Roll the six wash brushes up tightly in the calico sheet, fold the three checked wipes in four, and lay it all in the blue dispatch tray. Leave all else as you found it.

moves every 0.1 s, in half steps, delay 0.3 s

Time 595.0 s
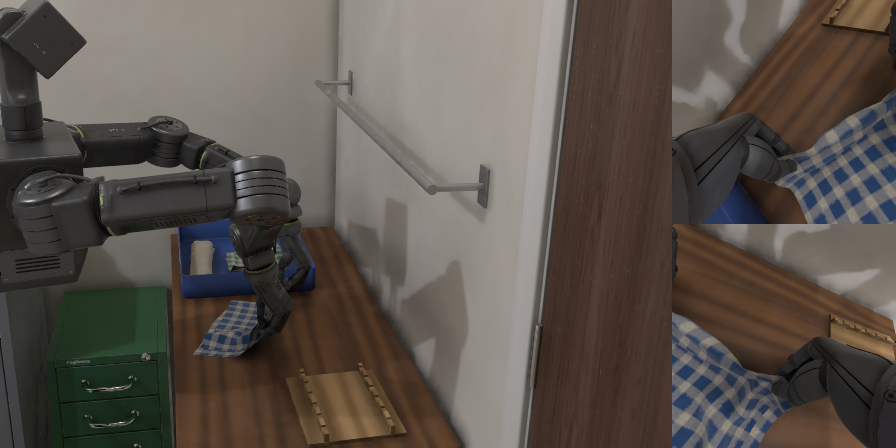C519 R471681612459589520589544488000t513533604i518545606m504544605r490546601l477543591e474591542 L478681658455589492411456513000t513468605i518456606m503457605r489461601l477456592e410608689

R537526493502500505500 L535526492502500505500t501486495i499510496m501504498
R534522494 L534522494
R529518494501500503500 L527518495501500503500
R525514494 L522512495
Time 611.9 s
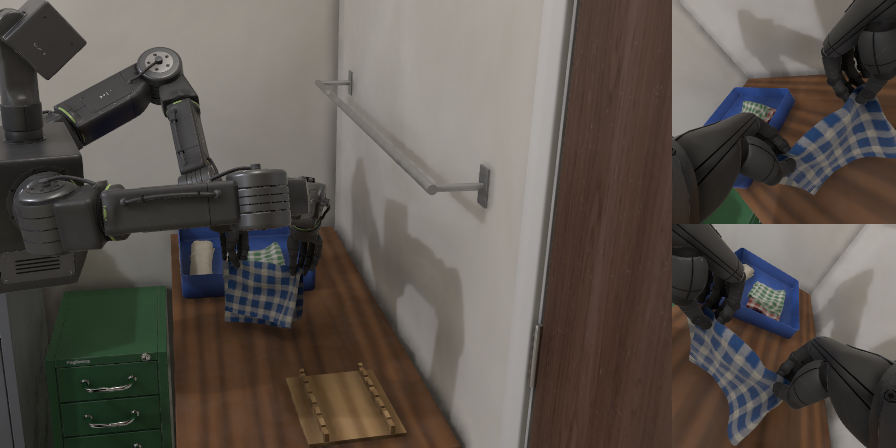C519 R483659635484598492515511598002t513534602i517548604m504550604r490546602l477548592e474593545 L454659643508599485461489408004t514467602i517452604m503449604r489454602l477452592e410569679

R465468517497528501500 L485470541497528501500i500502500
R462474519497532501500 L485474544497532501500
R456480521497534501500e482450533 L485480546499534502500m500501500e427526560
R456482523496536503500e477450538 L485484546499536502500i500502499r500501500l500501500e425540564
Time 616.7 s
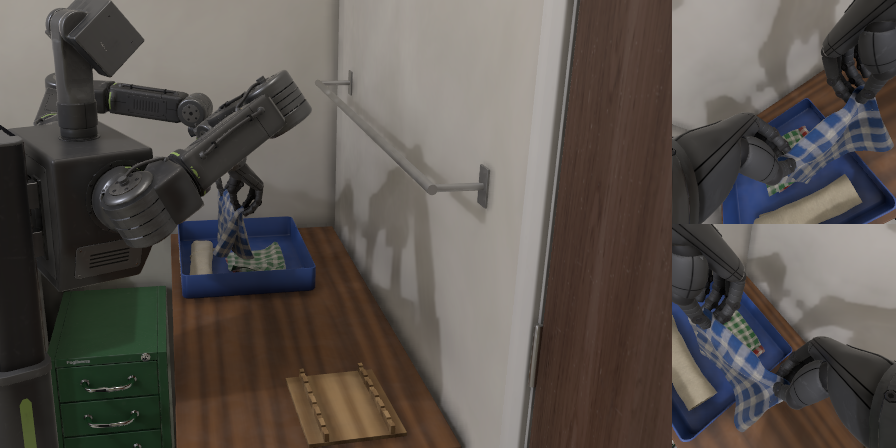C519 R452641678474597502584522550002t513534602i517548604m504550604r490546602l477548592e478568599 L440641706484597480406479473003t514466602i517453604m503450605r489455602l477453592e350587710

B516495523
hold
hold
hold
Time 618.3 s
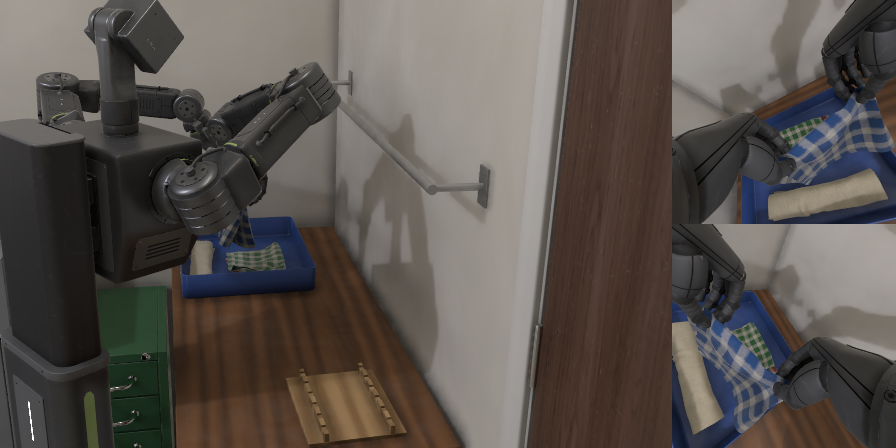C519 R452641692474597498576521562002t513534602i517548604m504550604r490546602l477548592e491568622 L436641718487597478411479459003t514466602i517453604m503450605r489455602l477453592e346587709

hold
hold
hold
hold
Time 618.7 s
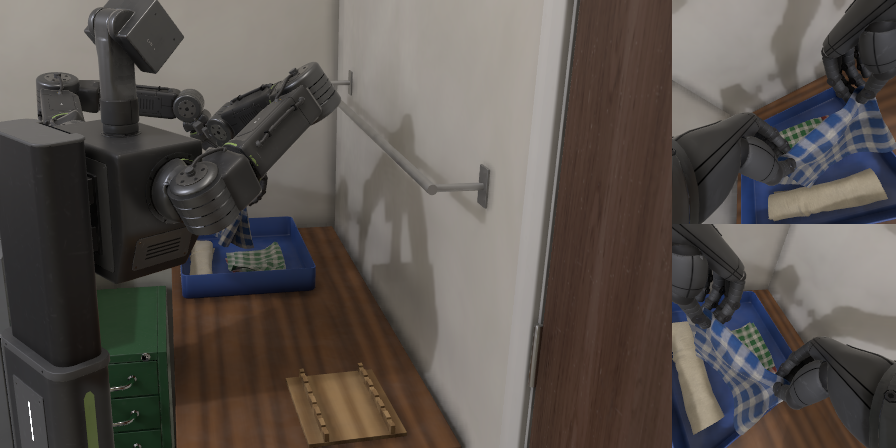C519 R452641692474597498576521562002t513534602i517548604m504550604r490546602l477548592e491568622 L436641718487597478411479459003t514466602i517453604m503450605r489455602l477453592e346587709

hold
hold
hold
hold
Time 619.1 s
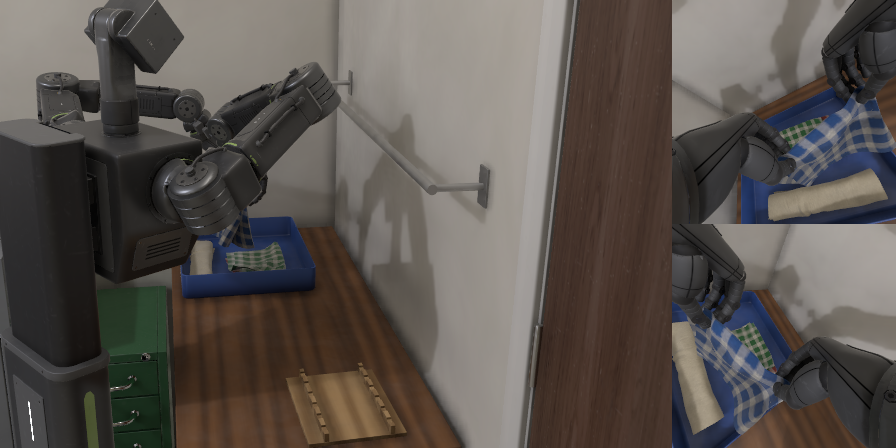C519 R452641692474597498576521562002t513534602i517548604m504550604r490546602l477548592e491568622 L436641718487597478411479459003t514466602i517453604m503450605r489455602l477453592e346587709

hold
hold
hold
hold
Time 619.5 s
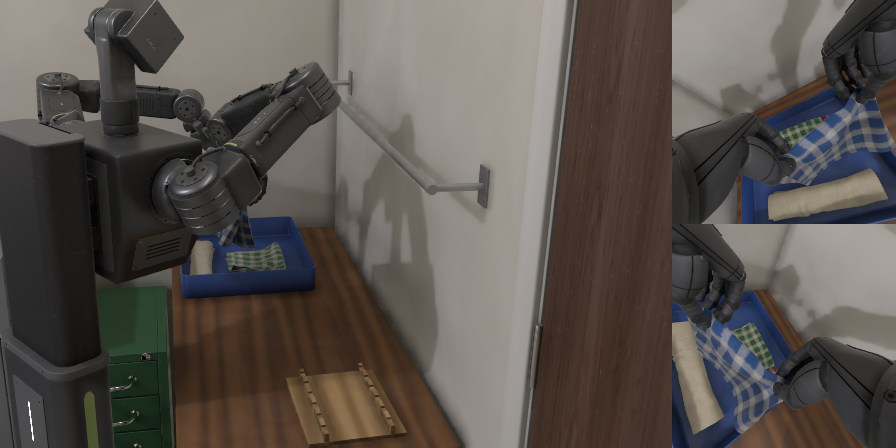C519 R452641692474597498576521562002t513534602i517548604m504550604r490546602l477548592e491568622 L436641718487597478411479459003t514466602i517453604m503450605r489455602l477453592e346587709

hold
hold
hold
hold
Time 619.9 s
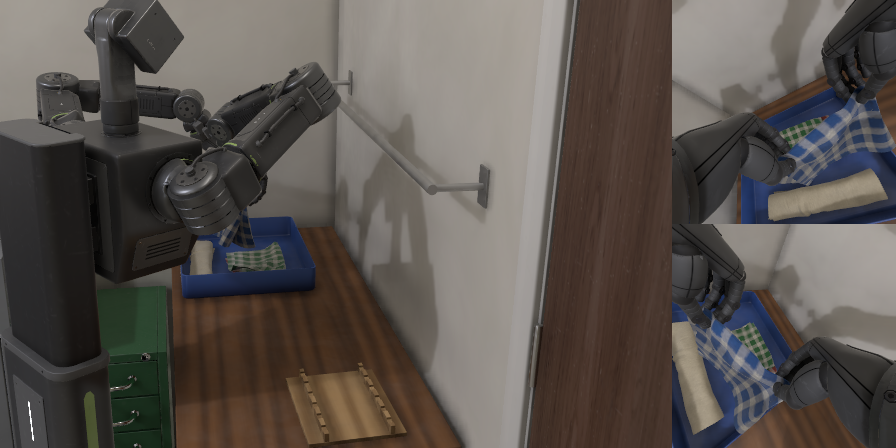C519 R452641692474597498576521562002t513534602i517548604m504550604r490546602l477548592e491568622 L436641718487597478411479459003t514466602i517453604m503450605r489455602l477453592e346587709

R498498499500502500500 L500498500500502500500
R496500505e500516509 L497500505
R490500511500506500500e497526516 L498500514500506500500
R485502517499510502500e491532522 L495502524499510502500
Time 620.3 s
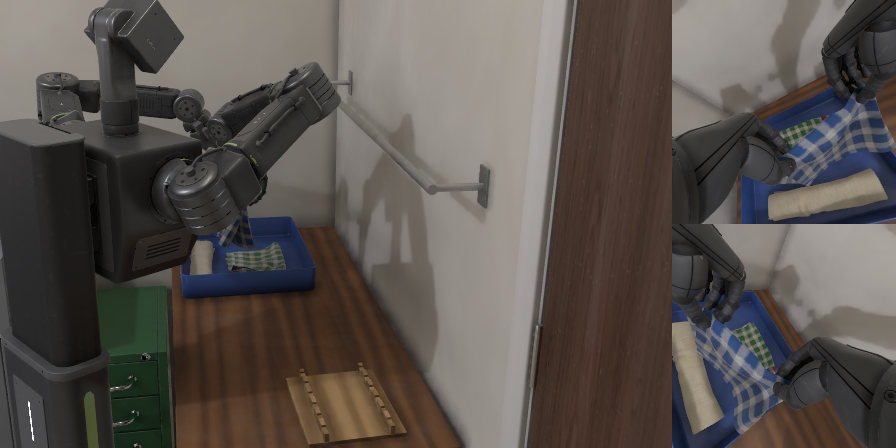C519 R452641692474597498576521562002t513534602i517548604m504550604r490546602l477548592e491568622 L436641718487597478411479459003t514466602i517453604m503450605r489455602l477453592e346587709

R479502525499514502500e486540529 L493502532499514502500
R477504529499516502500e479544534 L493502537499516502500
R475504533499518502500e479552534 L492504540499516502500
R475504533499518502500e475550533 L493504541501516503500
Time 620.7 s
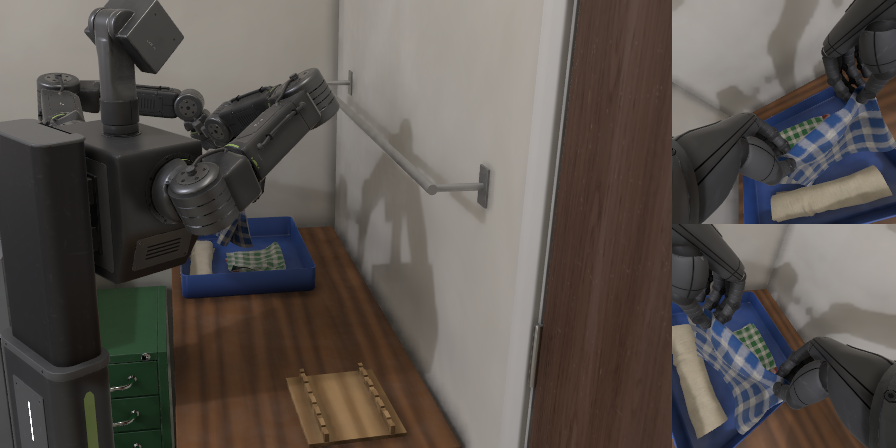C519 R450641695474596499578522559002t513534602i517548604m504550604r490546602l477548592e491571624 L435641721486596478410478463003t514466602i517453604m503450605r489455602l477453592e346588709

R475508533501518503500 L492506540501516503500
R476510531501518503500 L493510539500518504500
R475518528500518504500 L492518536500518504500
R476524526500516504500 L492526534500516504500
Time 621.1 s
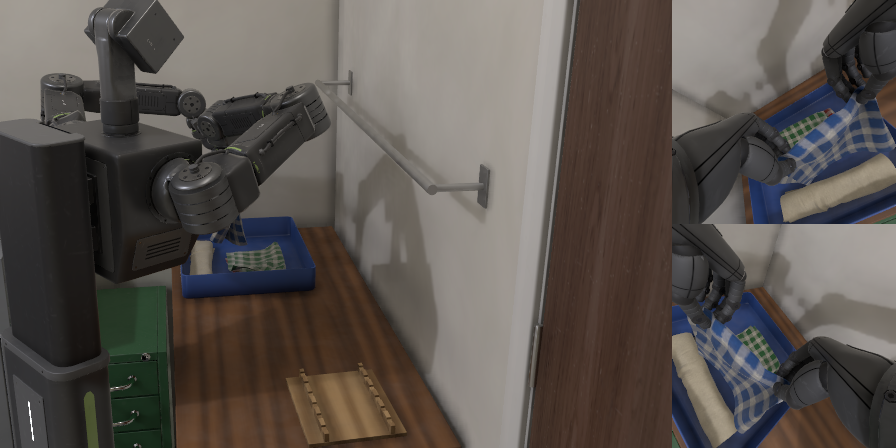C519 R446642701473596500583523551002t513534602i517548604m504550604r490546602l477548592e487578630 L434642728483596479407477471003t514466602i517453604m503450605r489455602l477453592e348588710

R475534524499516506500 L494532531500516504500
R478538523500516504500 L495536529499516506500
R482540520500516504500 L497538525499516506500
R487538518500514504500 L499538521500514504500
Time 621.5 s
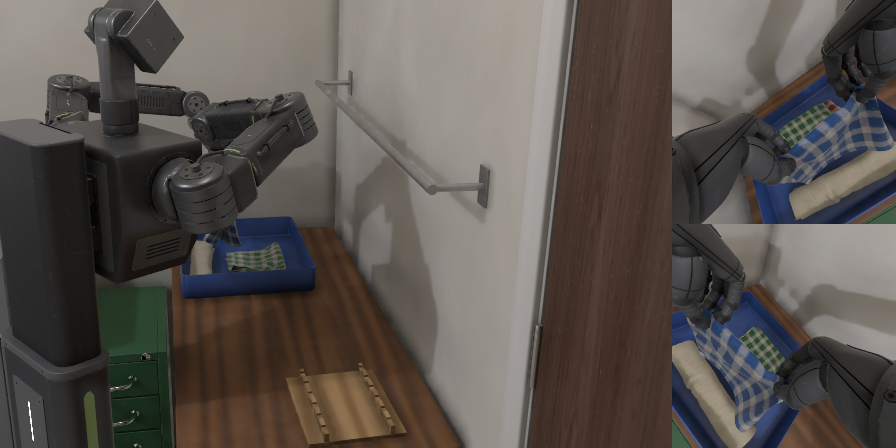C519 R442645706471596503587526542002t513534602i517548604m504550604r490546602l477548592e481583634 L432645735479596480405475481003t514466602i517453604m503450605r489455602l477453592e351589711

R494536513500510504500e482542514 L506536516500510504500
R502532510500506504500e494544508 L510534511
R511532505 L514532507
R516530503499502502500 L518530504499502502500
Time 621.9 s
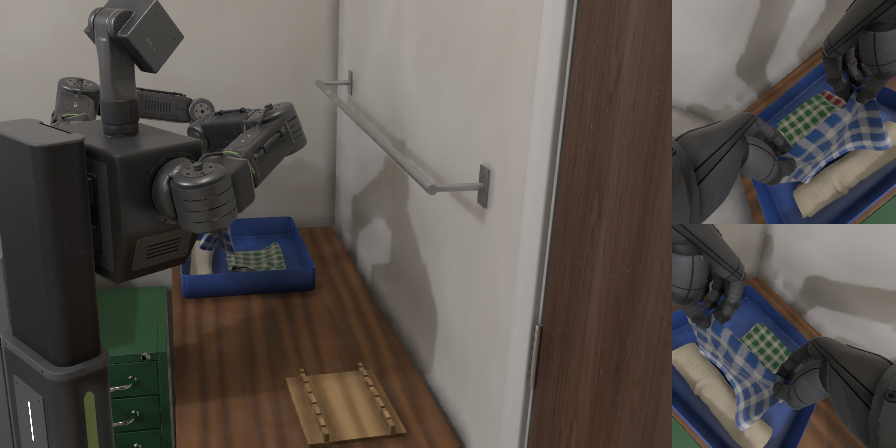C519 R439652710468595505589528535002t513534602i517548604m504550604r490546602l477548592e476589637 L432652739474595481405472489003t514466602i517453604m503450605r489455602l477453592e355590713

R521530501499502502500 L521528503
R523530502e511534496 L523528502501500503500
R528530502501500503500e518542495 L528530502500500504500
R530530503500500504500 L530530503
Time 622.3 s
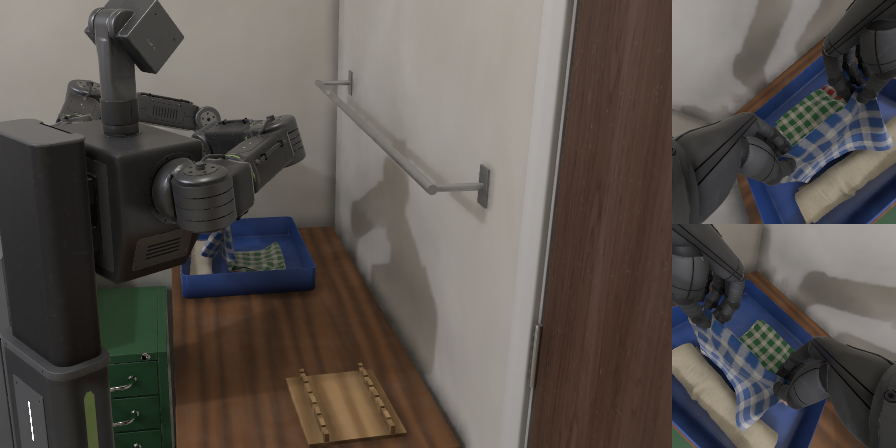C519 R441657711467594505590530532002t513534602i517548604m504550604r490546602l477548592e476595638 L434657741472594481405470491003t514466602i517453604m503450605r489455602l477453592e360592714

R534532503499500506500 L534532503500500504500
R534532503499500506500 L534530503499500506500
R534532503499500506500 L535530506499500506500
R536530504 L536530504499500506500
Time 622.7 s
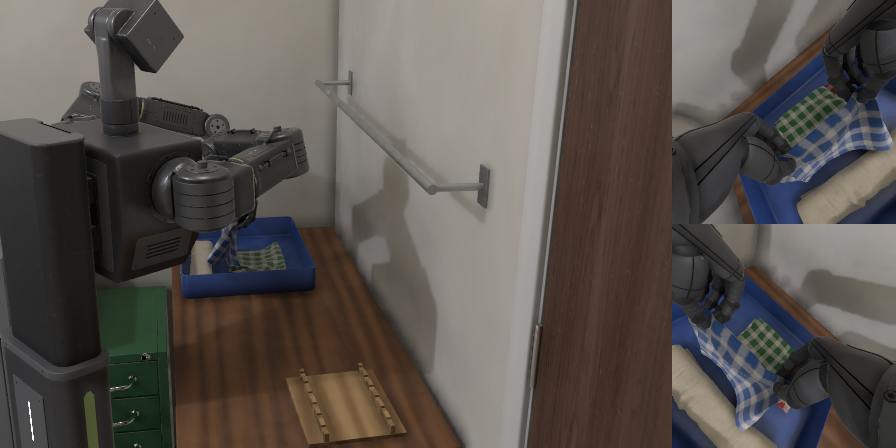C519 R445662712465594505589532532002t513534602i517548604m504550604r490546602l477548592e478600638 L439662742470594481406468492003t514467602i517453604m503450605r489455602l477453592e366594715

R538530505500500504500e510538494 L536530504500500504500e560516500
R536530504499500506500e508540493 L536530504500500504500e562518496
R536530504 L534528503500500504500e559518497
R536528504500500504500 L533528505500500504500
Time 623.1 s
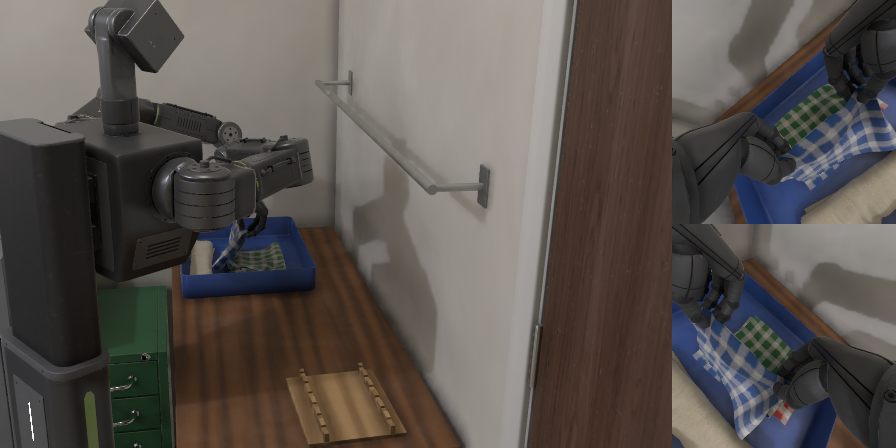C519 R451668713462592504588535532002t513534602i517548604m504550604r490546602l477548592e481605637 L444668743467592480407465492003t514467602i517453604m503450605r489455602l477453592e375596716

R533526505500500504500 L533526505500500504500
R533524505500500504500 L533526505500500504500
R533526505500500504500 L534524503500500504500
R534526503500500504500 L534526503500500504500
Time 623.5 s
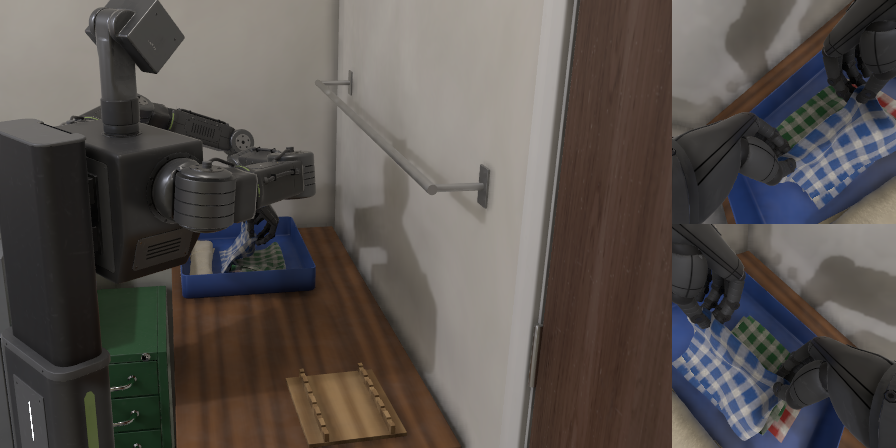C519 R457673715459591503587538532002t513534602i517548604m504550604r490546602l477548592e482610635 L450673745464591480408462492003t514467602i517453604m503450605r489455602l477453592e384599716

R534524503498500504500 L533524505
R532522502498500504500 L531522504500500504500
R530520503498500504500 L530520503
R528518502 L528518502
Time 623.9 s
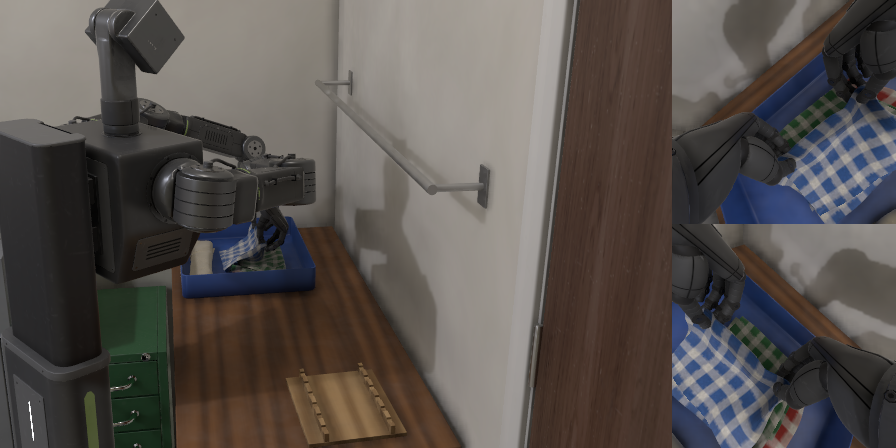C519 R462677716457590503586540532002t513534602i517548604m504550604r490546602l477548592e483613635 L455677746462590479409459492003t514467602i517453604m503450605r489455602l477453592e393603715

R523516502501500503500 L523516502501500503500
R520512501 L520512501501500503500
R515508501 L513508500
R510504498 L508504497
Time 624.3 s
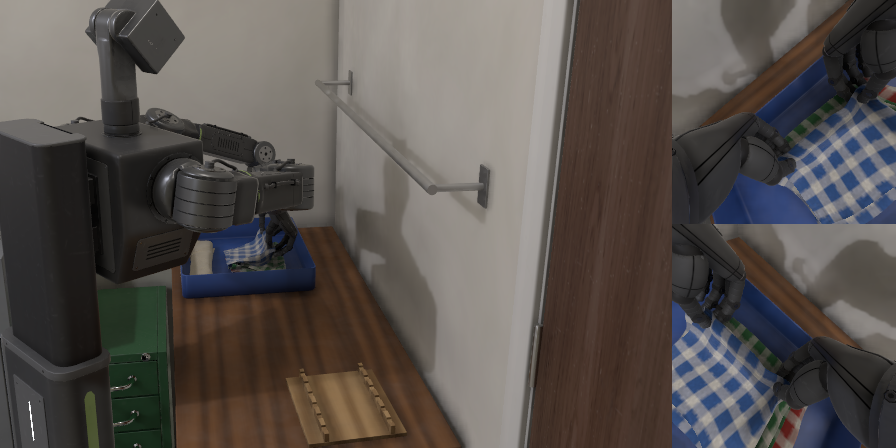C519 R467681717455589502585542531002t513534602i517548604m504550604r490546602l477548592e482616635 L460681747460589479410458492003t514467602i517453604m503450605r489455602l477453592e402608712

L504500495
R502500496 L500498496
hold
R500498496499500502500
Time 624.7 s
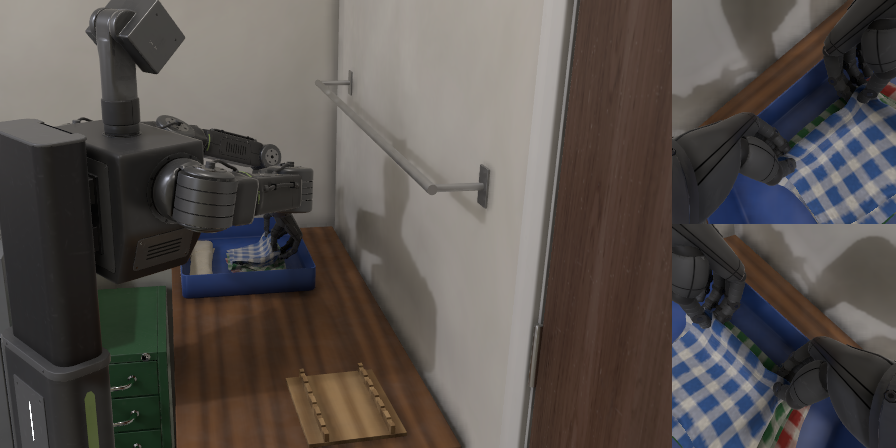C519 R469683718454589502585543532002t513534602i517548604m504550604r490546602l477548592e481617635 L463683748459589479410457492003t514467602i517453604m503450605r489455602l477453592e408612709

hold
hold
hold
hold
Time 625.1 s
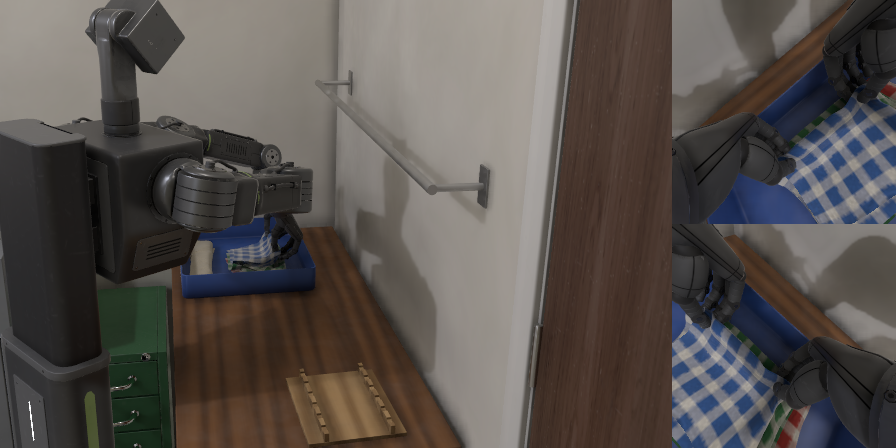C519 R470683718454589502584543532002t513534602i517548604m504550604r490546602l477548592e481618635 L463683748459589479410457492003t514467602i517453604m503450605r489455602l477453592e408612708

hold
L496496494
hold
hold
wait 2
